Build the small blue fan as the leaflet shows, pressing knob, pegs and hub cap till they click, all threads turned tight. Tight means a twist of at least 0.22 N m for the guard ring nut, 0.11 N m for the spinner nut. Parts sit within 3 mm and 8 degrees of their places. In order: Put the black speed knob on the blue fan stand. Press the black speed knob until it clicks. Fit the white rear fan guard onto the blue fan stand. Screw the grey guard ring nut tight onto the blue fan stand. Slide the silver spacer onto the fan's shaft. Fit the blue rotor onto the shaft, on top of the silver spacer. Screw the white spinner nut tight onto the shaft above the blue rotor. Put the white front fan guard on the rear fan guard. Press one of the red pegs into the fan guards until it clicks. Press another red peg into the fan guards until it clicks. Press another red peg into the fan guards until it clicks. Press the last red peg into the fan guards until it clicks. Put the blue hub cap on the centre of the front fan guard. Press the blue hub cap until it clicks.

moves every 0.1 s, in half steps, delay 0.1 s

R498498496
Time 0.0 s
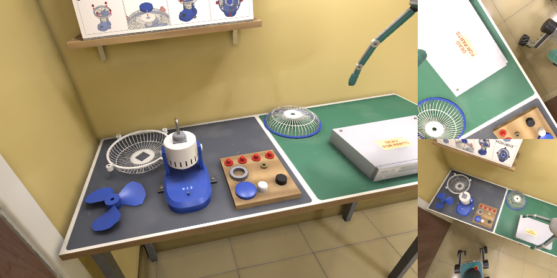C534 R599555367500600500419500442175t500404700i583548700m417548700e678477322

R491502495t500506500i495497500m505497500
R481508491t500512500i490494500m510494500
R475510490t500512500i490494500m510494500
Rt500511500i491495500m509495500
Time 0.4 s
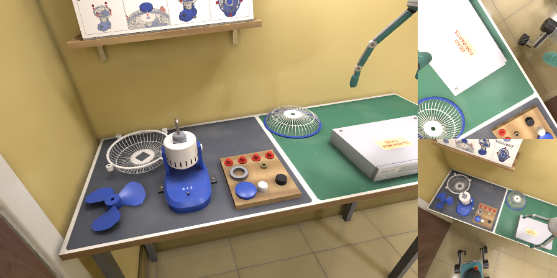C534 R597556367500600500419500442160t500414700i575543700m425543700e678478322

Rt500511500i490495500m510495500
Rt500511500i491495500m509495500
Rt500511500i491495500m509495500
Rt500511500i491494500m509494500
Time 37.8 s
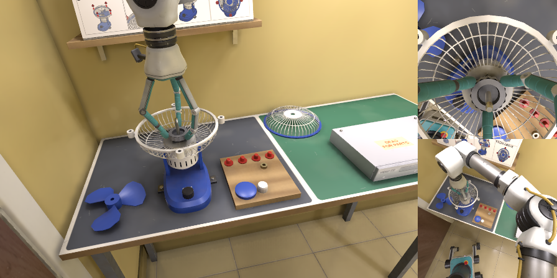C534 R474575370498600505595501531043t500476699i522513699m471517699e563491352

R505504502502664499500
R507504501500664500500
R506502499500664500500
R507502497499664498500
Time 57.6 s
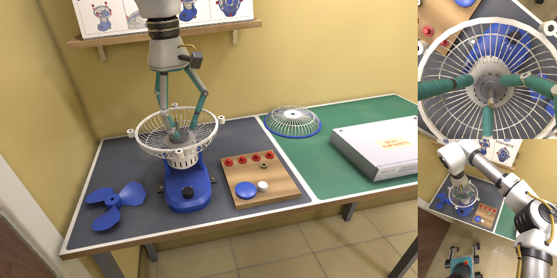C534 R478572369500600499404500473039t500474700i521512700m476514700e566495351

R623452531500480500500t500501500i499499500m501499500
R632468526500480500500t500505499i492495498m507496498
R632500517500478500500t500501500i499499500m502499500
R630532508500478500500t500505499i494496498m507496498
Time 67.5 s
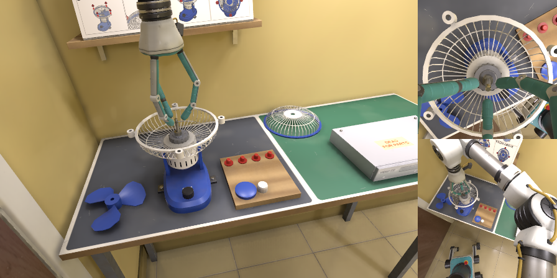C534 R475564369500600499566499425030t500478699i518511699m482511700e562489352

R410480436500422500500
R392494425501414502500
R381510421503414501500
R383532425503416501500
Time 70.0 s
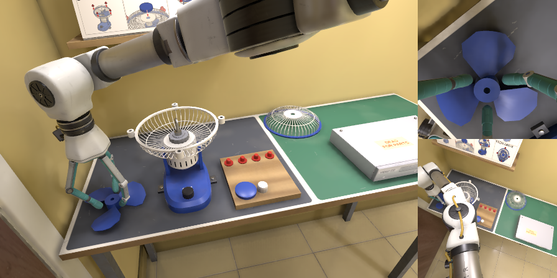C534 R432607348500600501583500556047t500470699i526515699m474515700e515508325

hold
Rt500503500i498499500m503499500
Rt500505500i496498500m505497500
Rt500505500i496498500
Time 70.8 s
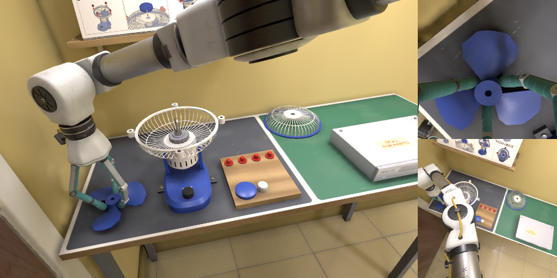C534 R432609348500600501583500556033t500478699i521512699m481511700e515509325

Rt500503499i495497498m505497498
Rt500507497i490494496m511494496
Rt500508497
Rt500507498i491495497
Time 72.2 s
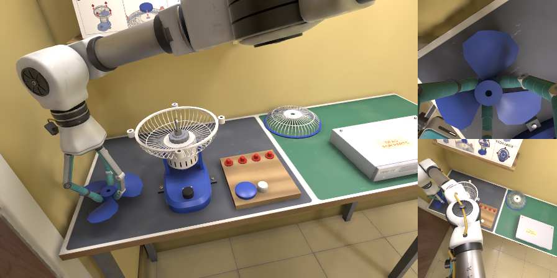C534 R432599347500600501577500564029t500480699i520511699m482510699e518504329

R516352473500434500500
R525352477499428498500
R540362492499424498500
R558378510499422498500t500508498i488494496m512494496
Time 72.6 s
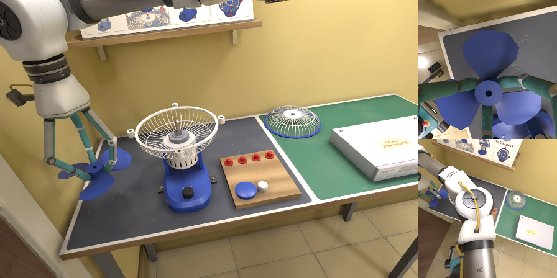C534 R434577343499600501550500587029t500480699i520511699m482510699e523493337

R583404536499420498500t500509498i487493496m513493496
R602426558499416498500t500510497i486492495m514492495
R616448573500414500500
R620462581500412500500
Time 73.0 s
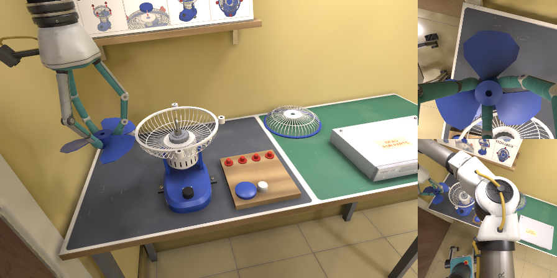C534 R443561346499600501514499599029t500480699i519511699m482510699e535485344

R621470583500410500500i486492496
R618476582499408498500
R602484571501414497500
R582492557502424499500
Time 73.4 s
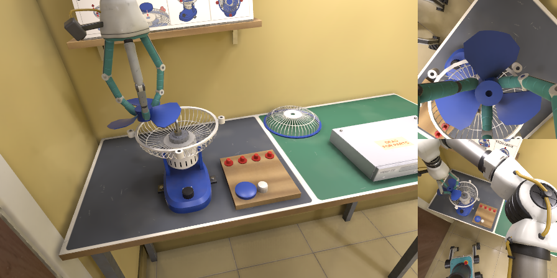C534 R464555361498600500460499592029t500480699i519511699m482510699e554482351

R552504535500444500500
R527512516500466500500
R511514504499484498500
Rm515493495
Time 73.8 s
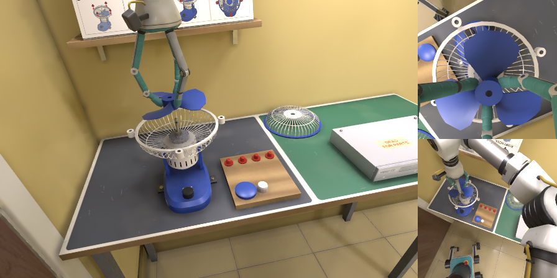C534 R475555369498600500431499572029t500480699i519511699m482510699e564482353

hold
hold
hold
R501512497503498501500
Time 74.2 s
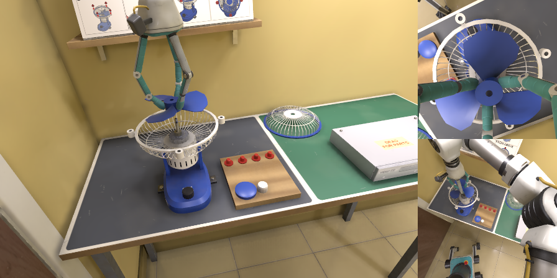C534 R476556369499600499429500571029t500480698i519511699m483510699e564482353

R503524496505498502500
R505532496
R503528496
R501524497
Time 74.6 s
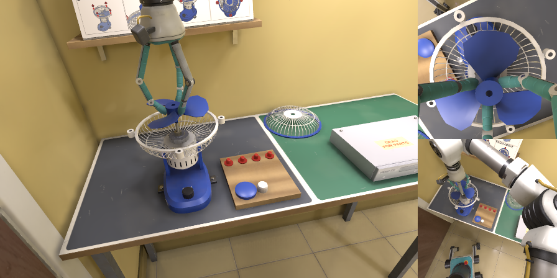C534 R476560369498600501429498570029t500480698i519511699m483510699e565484353

R499520498
R499514498
hold
hold
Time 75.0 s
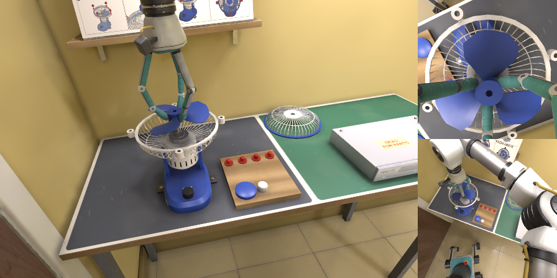C534 R476563369498600502429498570029t500480698i519511699m483510699e565485353

hold
hold
R500514496
R500532496
R501542497
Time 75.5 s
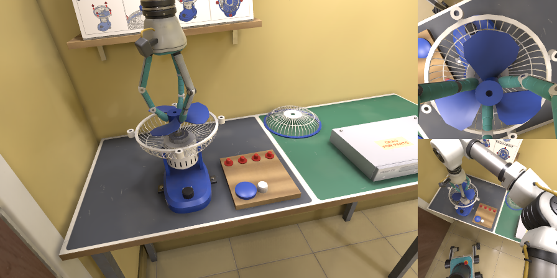C534 R476565369498600502429498570029t500480698i519511699m483510699e565486353

R499540498
R499526498t500508498i485491494
hold
Rt500507499i487493496m512494497
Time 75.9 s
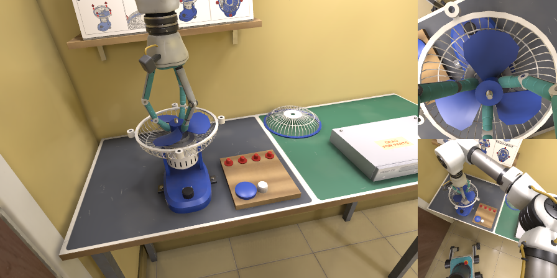C534 R476571369498600502429498570029t500480699i519511699m483510699e565489352

Rt500505499i490495497m510496497
Rt500506499i489494497
Rt500507498i487493496m512494496
Rt500504499i493497498m506497498
Rt500499500i499500500m500500501
Ri501500500m499501500
Rt500498500i501501500m499501500
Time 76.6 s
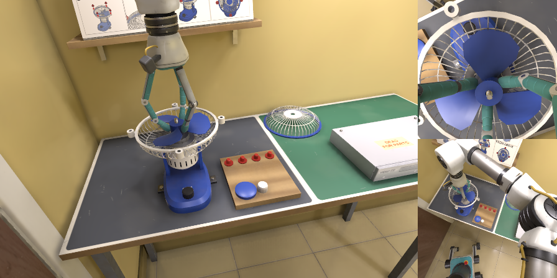C534 R476571369498600502429498570030t500479699i520512699m482511699e565489352

Rt500498500i502501500m498501500
Rt500497500i502501500m498501500
Rt500497500i503502500m497502500
Rt500496500i502501500m496502500
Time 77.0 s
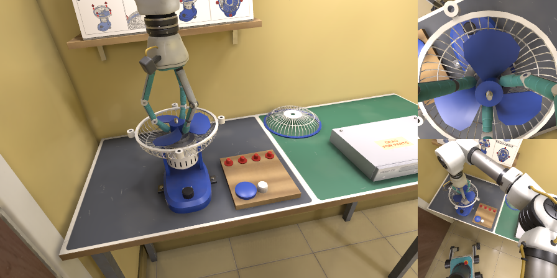C534 R476571369498600502429498570037t500476699i523513699m479512700e565489352

hold
hold
R500484496
R500462496
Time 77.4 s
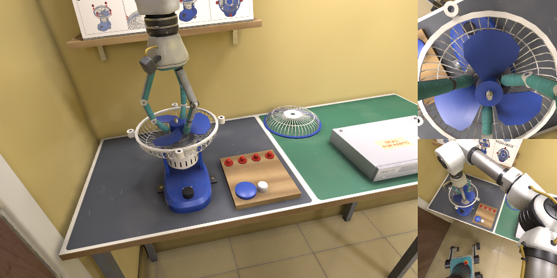C534 R476571369498600502429498570042t500473699i524514699m476514700e565489352

R505450496500504500500m501500500
R514452491500514500500t500504499i495497499m506496498
R534464479500530500500t500501500i499499500m502499500
R565474465498548501500i499499500m501499500
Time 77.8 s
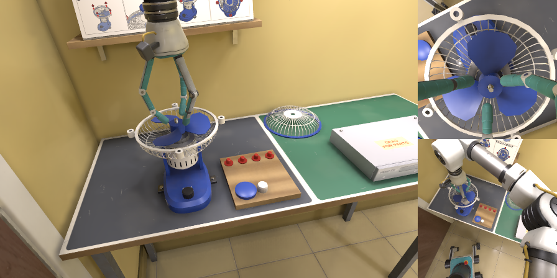C534 R477565369498600502431497573037t500475699i522512699m479512699e566486353

R597484452498564501500t500504500i494497499m506497499
R620494441498574501500t500499500i500501500m500500501
R630512439498578501500t500503499i495498499m505497499
R631530441498578501500t500500501i502501501m497502501
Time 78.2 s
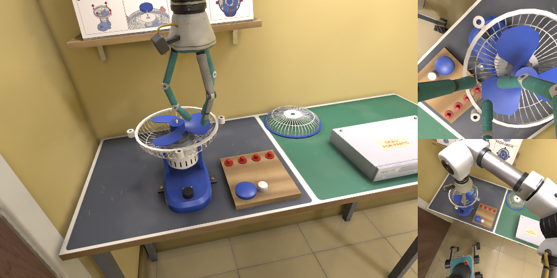C534 R489562363498600502455497589031t500476699i519511698m482510699e579485353

R623554447497576499500
R612578456496572500500
R598602465495570498500
R585618473496566497500
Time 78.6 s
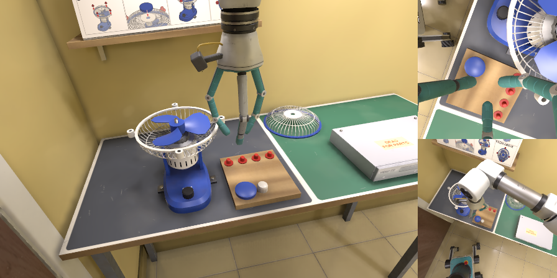C534 R509570355498600502495498600034t500476700i520512699m480512700e599488350

R568622479496562497500e547536478
R550620483499560498500e530532484
R534604488499550498500e516532488
R520586491500534500500
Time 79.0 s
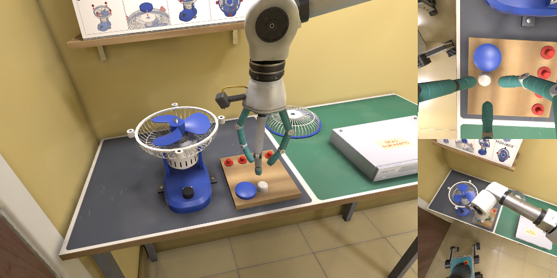C534 R522591351500600500534500594034t500476700i520512699m479512700e608494346

R508558494500518500500
R503532496500508500500
hold
hold
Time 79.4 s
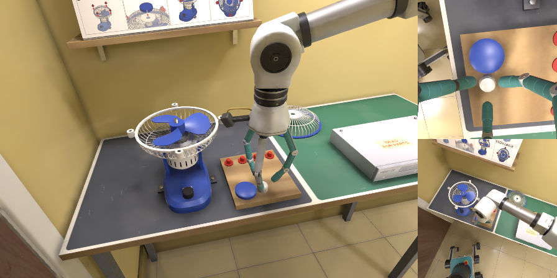C534 R524601350500600500544500590034t500476700i520512699m479512700e608498345

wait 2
R498508496
R496520497
R498528496
R498526496
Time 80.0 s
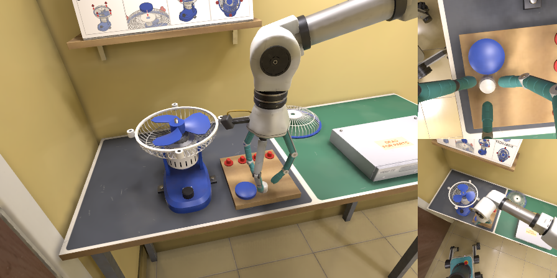C534 R524602350500600500545500589034t500476700i520512699m479512700e607499345

R499518498
hold
hold
Rt500503500i498499500m503498500
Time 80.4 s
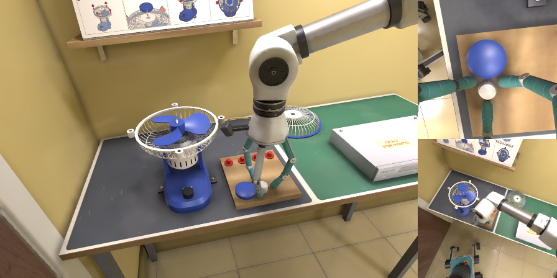C534 R524606351500600500545500589034t500476700i520512699m479512700e606501345

R500498496t500506500i496498500m504497500
Rm505497500
Rt500506500i496498500m505497500
Rt500506500i496498500m505498500
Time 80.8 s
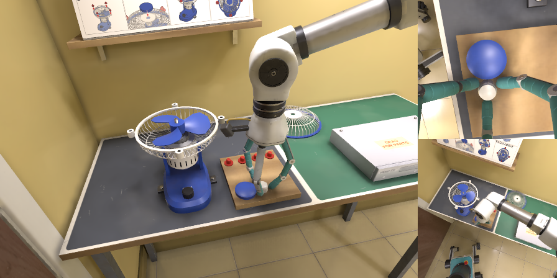C534 R524606350500600500545500589027t500481700i518510699m483510700e606501345

Rt500501500i496497500m501500500
Rt500504498i495497498m505496498
R499498498t500508497i490494496m511493496
Ri491495496
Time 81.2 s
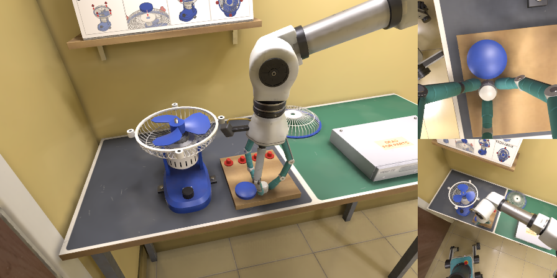C534 R524606350500600500545500589022t500483700i515509700m485509700e606501345

Rm511494496
hold
hold
R499476498500498500500
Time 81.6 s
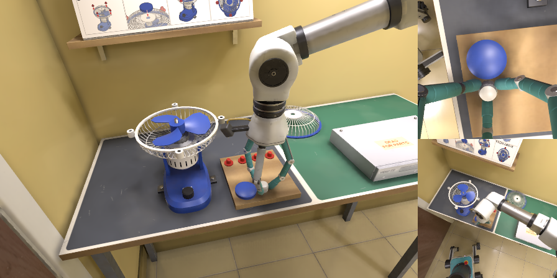C534 R524606350500600500545500589020t500485699i515509699m485508700e606501345

R497450499500492500500
R490416502500478500500
R482390509502464499500i491495497m512493495
R466374516502450499500t500508497i490495497
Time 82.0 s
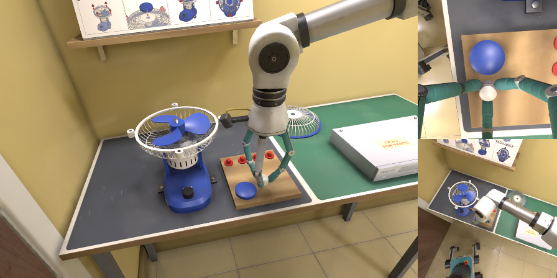C534 R523599351500600500539500592020t500485699i515509699m485508700e607499345

R453368522500442500500
R439370526500436500500
R429374531500432500500i489494496e447454523
R414388534500428500500m513492495
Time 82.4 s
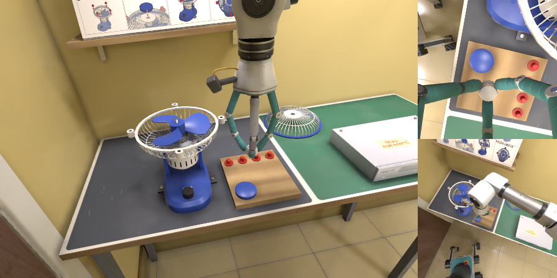C534 R516578355500600500508500600020t500485699i515509699m486509699e604492348

R402400537500424500500t500509497
R387418538500420500500i488494496
R377432540502416499500m514492495
R370446539502412499500m514491495
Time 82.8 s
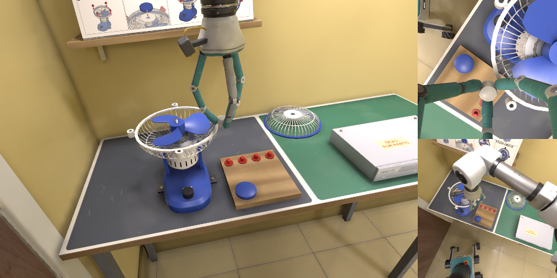C534 R500563361499600500467500594020t500485699i515509699m485508699e591486352

R372458538502410499500
R389470532503418501500i487493495
R414482523503430501500t500510497m515491494
R447498514501450502500
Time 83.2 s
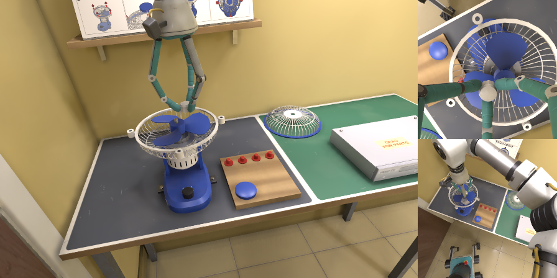C534 R483557367500600500431500573020t500485699i515509699m485508699e570483353

R472512506501470502500
hold
R497510499
hold
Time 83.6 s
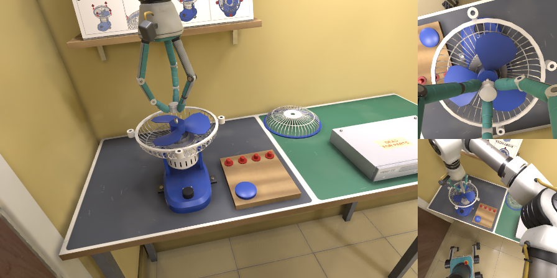C534 R476558369499600500417500556020t500485699i514509699m485508699e564483353

hold
hold
hold
R499508494504494500500
R499518494507488501500
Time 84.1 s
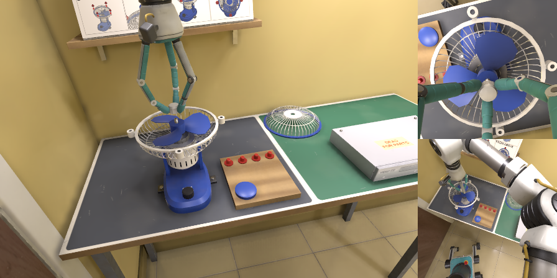C534 R476559369499600500417499555020t500485699i514509699m485508699e564484353

R501524493507488501500
R500526496504492500500
R500526496
R498524496
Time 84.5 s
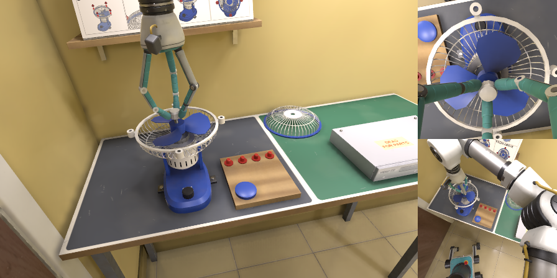C534 R476563369499600503414497550020t500485699i514509699m485508699e565485353

hold
R500506496
hold
hold
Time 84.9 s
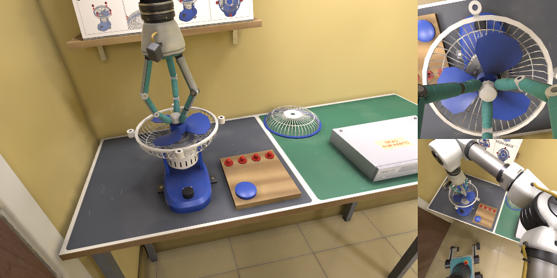C534 R476565369499600504414497550020t500485699i514509699m485508699e564486352

R498502496500548500500t500514496i481490493m522487491
R498502496500598500500t500517494i477488491m526486489
R496502497500638500500m526485488
R496502497500654500500
